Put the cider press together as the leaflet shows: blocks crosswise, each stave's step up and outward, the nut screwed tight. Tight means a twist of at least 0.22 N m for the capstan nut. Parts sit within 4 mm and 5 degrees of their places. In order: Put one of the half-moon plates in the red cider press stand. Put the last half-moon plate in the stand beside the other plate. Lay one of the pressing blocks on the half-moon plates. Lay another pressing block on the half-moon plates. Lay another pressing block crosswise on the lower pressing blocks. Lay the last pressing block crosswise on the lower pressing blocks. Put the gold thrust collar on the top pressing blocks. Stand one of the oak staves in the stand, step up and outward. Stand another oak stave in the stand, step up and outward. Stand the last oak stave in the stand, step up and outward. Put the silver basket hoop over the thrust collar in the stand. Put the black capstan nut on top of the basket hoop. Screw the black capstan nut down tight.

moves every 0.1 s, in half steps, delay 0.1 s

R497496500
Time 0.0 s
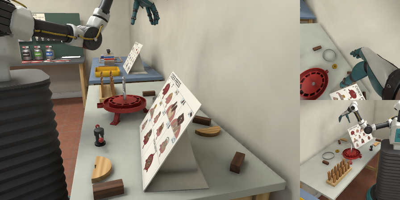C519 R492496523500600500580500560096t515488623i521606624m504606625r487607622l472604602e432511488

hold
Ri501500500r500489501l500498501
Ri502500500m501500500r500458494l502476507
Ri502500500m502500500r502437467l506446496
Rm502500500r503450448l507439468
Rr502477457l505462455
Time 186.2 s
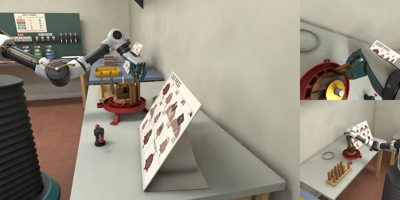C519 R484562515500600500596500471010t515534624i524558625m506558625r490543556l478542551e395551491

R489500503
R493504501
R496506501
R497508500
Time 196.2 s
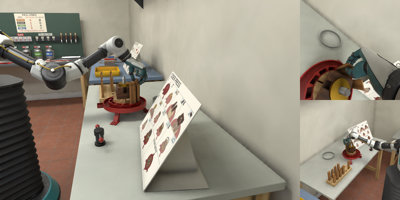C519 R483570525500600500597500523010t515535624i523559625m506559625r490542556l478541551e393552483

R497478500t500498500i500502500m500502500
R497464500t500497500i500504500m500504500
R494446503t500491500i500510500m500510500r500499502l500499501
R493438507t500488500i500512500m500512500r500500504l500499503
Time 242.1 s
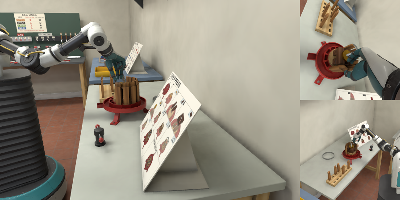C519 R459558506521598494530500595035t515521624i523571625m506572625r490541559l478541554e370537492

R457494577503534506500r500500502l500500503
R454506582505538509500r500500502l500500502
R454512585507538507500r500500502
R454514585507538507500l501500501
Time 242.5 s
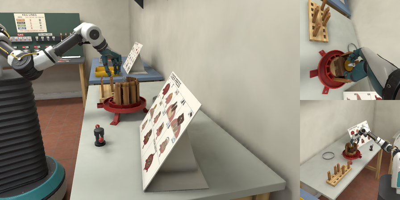C519 R450556522514599491554500584040t515519624i523574625m506574625r490541563l478540558e363543485

R454516585506538506500r500500502l501500501
R455516584506538506500
R455516584506538506500r500499501l500499501
R457514582507538504500
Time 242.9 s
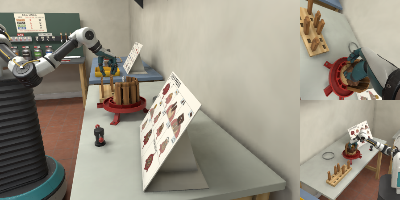C519 R441561539508599492575500566040t515519624i523574625m506574625r490541566l479540559e362556495

R455516584507538504500
R455518584507538504500l501500500
R454522582507538504500
R457526580506536503500
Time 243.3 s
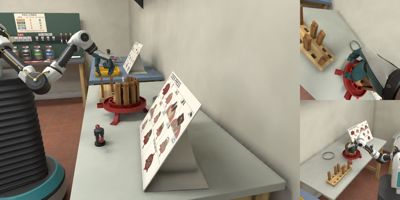C519 R432565556503600496590499544040t515519624i523574625m506574625r490540566l479539560e359572520

R460530571506534503500
R469530552503524503500
R479528531500514503500
R491516514500506500500
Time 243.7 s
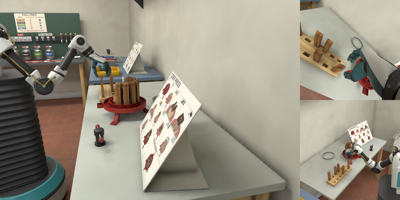C519 R425571569500600500597500524040t515519624i523574625m506574625r490540566l479539560e350579541

hold
hold
hold
hold
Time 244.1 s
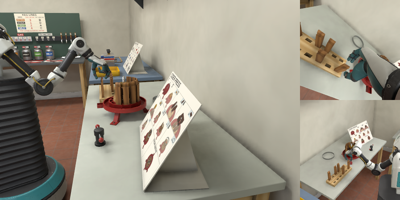C519 R425573570500600500597500522040t515519624i523574625m506574625r490540566l479539560e349580542

hold
R500496500
R503496500
hold
hold
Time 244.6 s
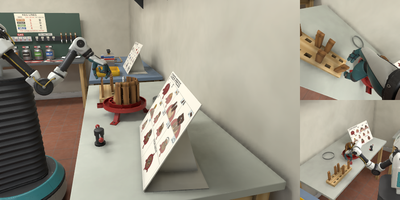C519 R426573570500600500597500522040t515519624i523574625m506574625r490540566l479539560e350579541

hold
R494518500t500510500i500491500m500490500
R493538501t500512500i500489500m500488500
R494546500t500512500i500488500m500487500
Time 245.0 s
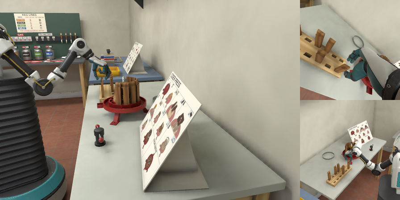C519 R425577570500600500597500522025t515527624i524567625m506566626r490540566l479539560e347581540

R497536500500500500500t500503500i500497500m500499499
R497522500t501504499i500498500m500497499r500500499l500500499
Rt500503500i500496500m500496500r500500501l500499500
Rt500504500m500496500r500500501l500500501
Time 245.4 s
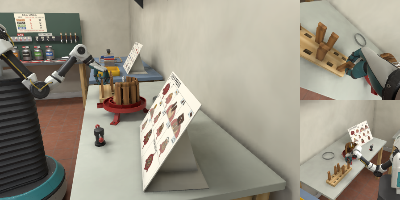C519 R425582570500600500597500522013t515533624i524561625m506561625r490540565l479539559e345583539

Rt500501500i500496500m500499500l500500501
Rt500504498i500499499m500499499r500500499l500500499
Rt501509497i499497498m500497498r500500497l501500497
Rt501513496i499496498m499495498
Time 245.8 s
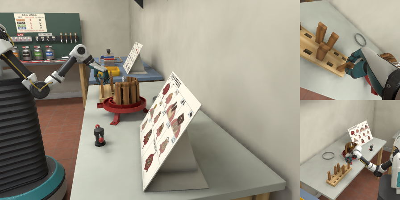C519 R425582570500600500597500522012t515533624i524559625m507560625r490540566l478539559e345583539

Rt501511497r500500497l501501497
Rt501511497i499494499m499494498r500500497
R499492501r500500497l501500498
R499476501i499494498r500500497l500500498
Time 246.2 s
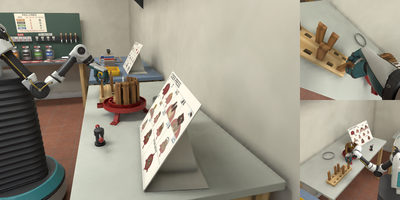C519 R425582570500600500597500522010t515535624i523559625m506559625r490540562l479540556e345583539

R497456500r500500497l500500498
R499436496500498500500
R503422486500496500500m500495498r500501497l500501498
R515422461500490500500
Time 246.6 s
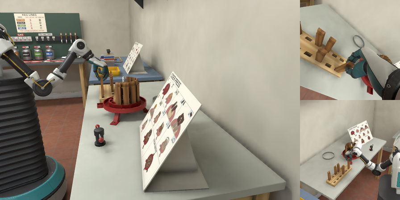C519 R425571569500600500597500524010t515534624i523559625m506559625r490540558l479540553e351579539

R526430434500484500500
R535446412500480500500r500501499l500501499
R539458402500478500500
R541470398500476500500
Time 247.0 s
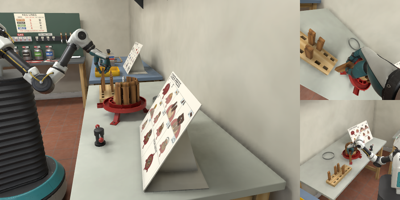C519 R433560553500600499593500536010t515534624i523559625m506559625r490541557l478541552e361567512

R541476398501474501500r499502499
R541480398501474501500
R542482399501476499500
R544486398501476499500
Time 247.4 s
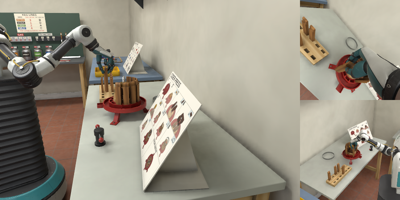C519 R441557532499600499585501553010t515534624i523559625m506559625r490543556l478542551e360546483

R544492398501476499500
R541504403501476499500
R535516415501478499500
R523526443501486499500
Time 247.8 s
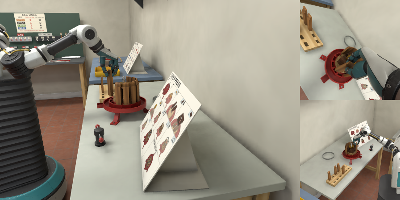C519 R450558512500600500575500566010t515534624i523559625m506559625r490543556l478542551e360536478

R511530471500492500500
R502518490
R497504497499500499500
hold
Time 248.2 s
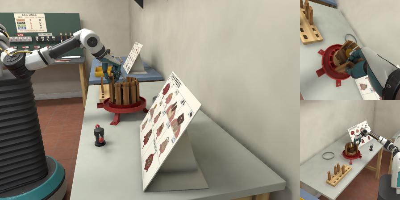C519 R452563508500600500573500569010t515534624i523559625m506559625r490543556l478542551e360537479

hold
hold
R498498504
R501500507
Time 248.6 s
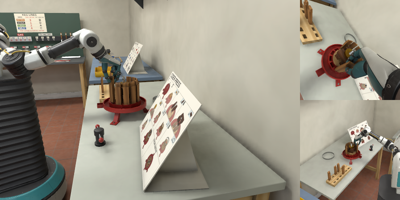C519 R452563508500600500573500568010t515534624i523559625m506559625r490543556l478542551e360537478

R500502506
R499504501
R497508500
R496508501
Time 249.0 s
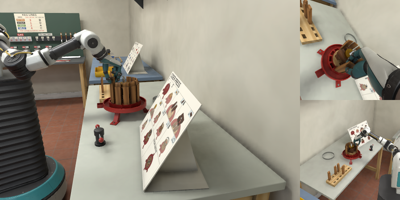C519 R453564508500600500573500568010t515534624i523559625m506559625r490543556l478542551e361539480

R496508501
R496508501
R496508501499500499500
R496508501
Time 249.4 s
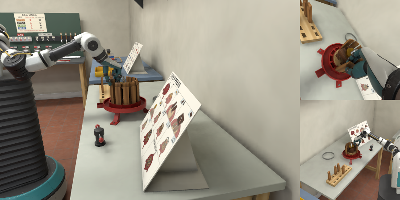C519 R453567508500600500573500568010t515534624i523559625m506559625r490543556l478542551e360539479

R496506501
R496508501
R496508501
R496506501
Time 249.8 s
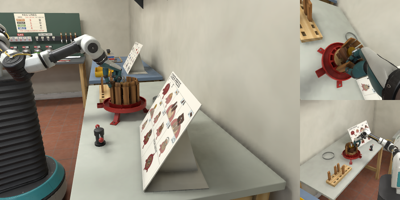C519 R453569509501600499573500568010t515534624i523559625m506559625r490543556l478542551e359540479

R497502500
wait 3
R496494501t500506498i500498499m500497498
R496490501t500499500i500499500m500499500
R496476501t500498500i500502500m500502500
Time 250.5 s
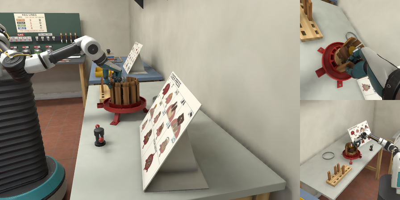C519 R453570509500600499573500568010t515534624i524560625m506559625r490543556l478542551e359540479

R496460501t500496500i500504500m500504500
R497444503t500490500i500511500m500512500r500499502l500500502
R496440510500502500500t500488500i500513500m500513500r501497503l500499504
R491450534500506500500r500498506l500499503
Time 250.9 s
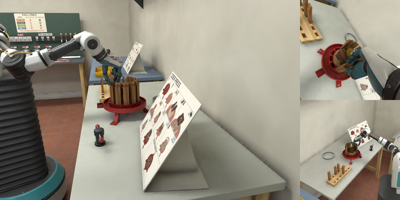C519 R453564509501600499573500568020t515529624i524564625m506564625r490543556l478542552e360538479

R484468562500510500500r500499504l501498505
R479488589500514500500i500501500
R476502605500518500500r500500502
R476512614500518500500r500500502l500500502
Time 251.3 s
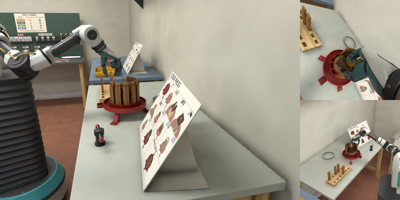C519 R450557522501600499578500562039t515520624i524574625m506574625r490540562l478539558e363545487

R476514614500518500500r500500502
R477514613500518500500r500500502
R476514611500518500500r500500502l501500501
R476516611500518500500
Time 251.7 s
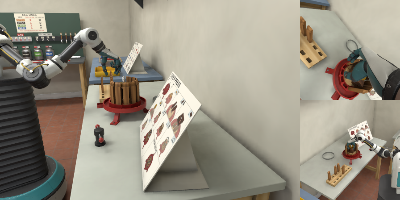C519 R445561546500600500586500551039t515520624i523574625m506574625r490540565l478539559e366560510

R474516613500518500500
R476516611500518500500
R476516611499518499500
R477518613499518499500
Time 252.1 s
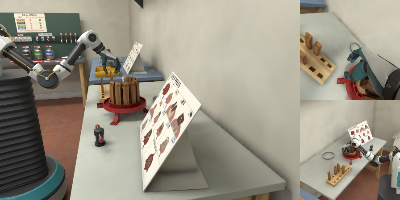C519 R441565569500600500592500539039t515520624i523574625m506574625r490540566l479539560e362569540

R477520610500518500500
R477520604500518500500
R479522594500516500500
R484520573499512499500
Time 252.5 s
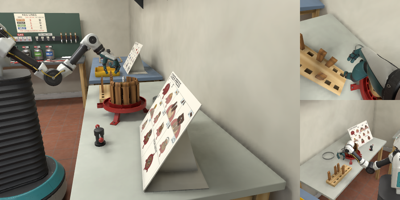C519 R437569591500600500596500528039t515520624i523574625m506574625r490540566l479539560e354569563

R487516548499508499500
R492508521
hold
hold
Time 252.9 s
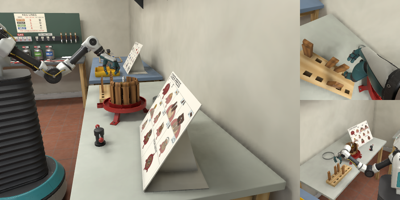C519 R435573599500600500597500523039t515520624i523574625m506574625r490540566l479539560e350569569

R499496501
hold
R499500501t500505500i500495500m500495500
R497516500t500512500i500489500m500488500
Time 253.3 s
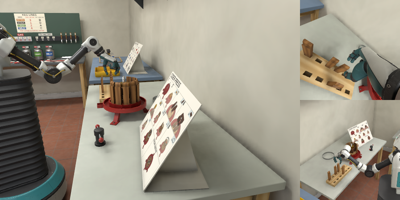C519 R435573599500600500597500523039t515520624i523574625m506574625r490540566l479539560e350568569

R497536500501502501500i500489500
R497544500t500510500i500489500m500489500
R499536501t500503500i500495500m500495500
R497520500t500502500i500496500m500496500
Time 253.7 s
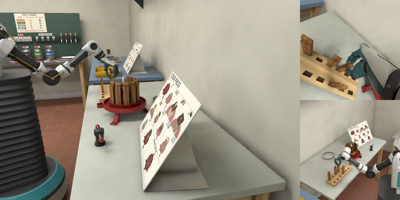C519 R435581599499600500598500522013t515532624i524560625m506560625r490540566l479539560e348572567

Ri500499500m500499500
R497498500t501506498i500497499m500498499r500500499l500500499
Rt501511497i499495498m500496498r500500497l500500497
Rt501512496m500495497l501500497
Ri499494498m500494497r500500497
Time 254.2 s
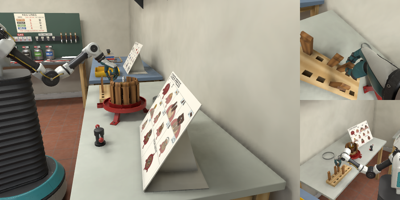C519 R435582599500600500598500522010t515534624i524559625m506559625r490540563l479539557e348572567

Rm500494498r500500497l501501497
hold
Rr500500497l500500498
R497494500r500501497l500500498
R497478500
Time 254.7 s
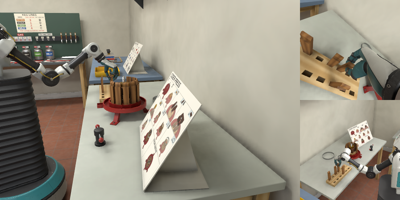C519 R435582599500600500598500522010t515534624i524558625m507558625r490540560l479540554e348572567

R497456500r500501498l500501498
R499434496
R499424484
R504426455r500501499l500501499
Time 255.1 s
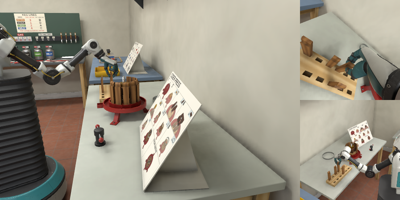C519 R435573599500600500598500522010t515534624i524558625m507558625r490541557l478541552e351568568

R509436425
R512452403
R513466394t502511497r499501499l500500499
R511480390
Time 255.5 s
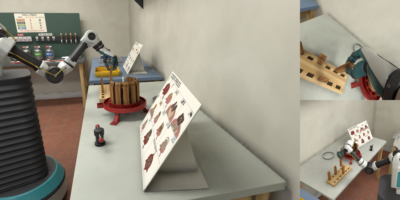C519 R437563585500600501598500522010t515534624i524558625m507558625r490542556l478542552e358567559

R514486390
R513490389
R513494389
R513496389
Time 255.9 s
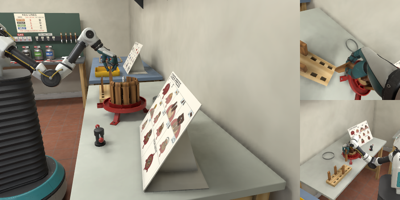C519 R441560560500600500598500522010t515534624i524558625m507558625r490543556l478542551e365566528

R514498390
R514500390499500499500
R513502389
R511502393
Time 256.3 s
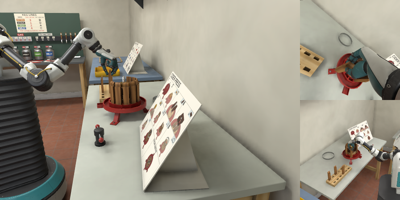C519 R444561539500600500598500522010t515534624i524558625m507558625r490543556l478542551e363561504

R511500404
R509498428
R506500451
R502500476
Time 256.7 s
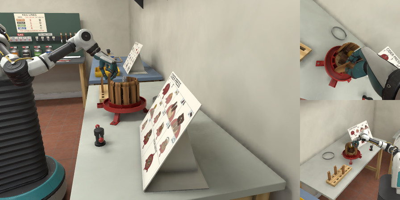C519 R447562518500600500598500522010t515534624i524558625m507558625r490543556l478542551e356541476

hold
hold
hold
R501496501500498500500
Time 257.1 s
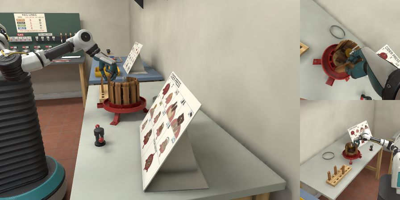C519 R447563516500600500598500522010t515534624i524558625m507558625r490543556l478542551e355539474

R504496502
R507498504500496500500
R504502504
R500506503
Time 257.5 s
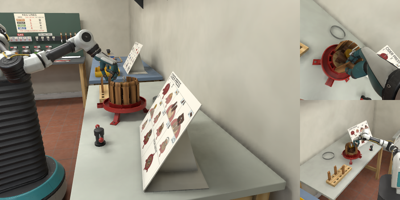C519 R449563517500600500597500524010t515534624i524558625m507558625r490543556l478542551e357543478

R497508500
R497508500
R497506500
R496508501501500499500
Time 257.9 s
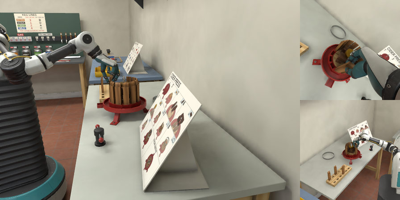C519 R449565517500600500597500524010t515534624i524558625m507558625r490543556l478542551e356543478

R496508501
R496508501
R496506501
R497508500499500499500
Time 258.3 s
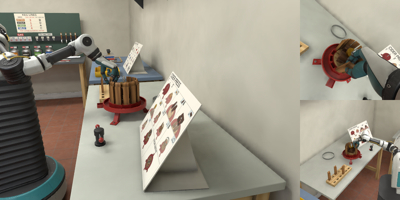C519 R449568517500600500597500524010t515534624i524558625m507558625r490543556l478542551e355543476

R497508500
R497508503
R497502503
hold
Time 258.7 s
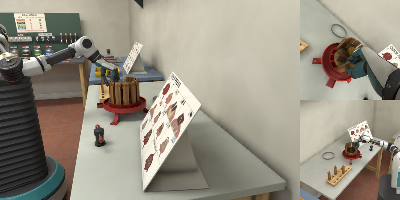C519 R449570517501600500597499524010t515534624i524558625m507558625r490543556l478542551e355544476

R497496500
hold
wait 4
R499494501t500507498i499497499m499496498
R497488500t500502500i500499500m500499500
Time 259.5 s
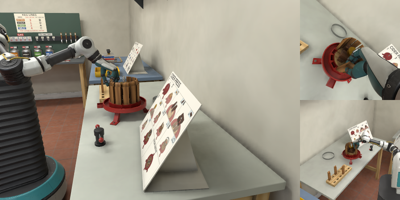C519 R449570517501600500597499524010t515534624i524558625m507558625r490543556l478542551e355544476

R497474500t500498500i500502500m500502500
R496458501t500497500i500504500m500504500
R496444507t500494500i500507500m500508500r500500501l500500501
R493440513t500487500i500513500m500514500r500500503l501499504
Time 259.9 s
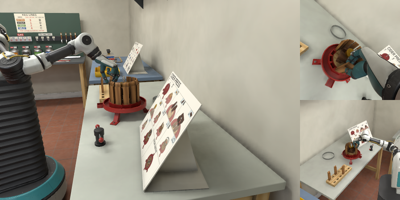C519 R448563517501600500597499524018t515530624i524563625m506563625r490543556l478542551e356541476

R483452538t500490500r500499504l500499503
R473472567r500498507l501498505
R465492594m500502500r500499504l500500503
R460506606500502500500r500501503l500501503
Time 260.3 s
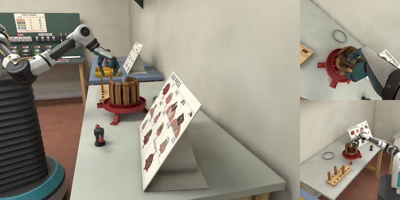C519 R444557529501600500597499524039t515520624i524573625m507574625r490541563l478540556e361550487

R459514611r500500502l501500502
R458518609r500500502l501500501
R458518609l500499501
R456520611r500499501l500499501
